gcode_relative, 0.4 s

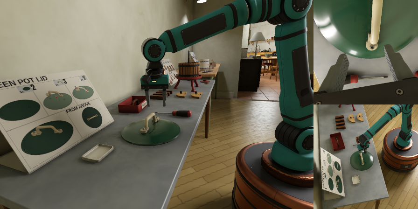R 730 -148 116, -5 -14 -99, 91 -41 1, 57. Camera 924 527 319, -27 -92 -28, -96 29 -5

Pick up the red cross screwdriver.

G91 G1 X-72.4 Y-36.2 Z2.5 A-17.4 B6.0 C29.2 S57.5
